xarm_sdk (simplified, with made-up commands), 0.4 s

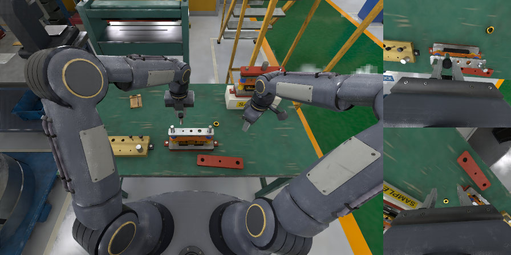R 437 -246 202, 0 0 -100, -71 71 0, 51. L 485 47 211, 0 1 -100, 0 -100 -1, 23. Base. Head 0 56. Camera 44 -1 766, 56 0 -83, 0 -100 0
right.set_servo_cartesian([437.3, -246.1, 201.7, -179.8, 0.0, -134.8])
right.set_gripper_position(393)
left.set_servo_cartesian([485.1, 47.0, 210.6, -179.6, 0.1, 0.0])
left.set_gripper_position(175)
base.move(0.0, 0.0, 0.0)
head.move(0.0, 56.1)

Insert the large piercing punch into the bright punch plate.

right.set_servo_cartesian([437.4, -245.9, 201.8, -179.8, 0.0, -134.8])
left.set_servo_cartesian([454.8, -33.4, 207.6, -180.1, 0.2, 0.0])
left.set_gripper_position(0)
base.move(0.2, -0.1, 0.0)
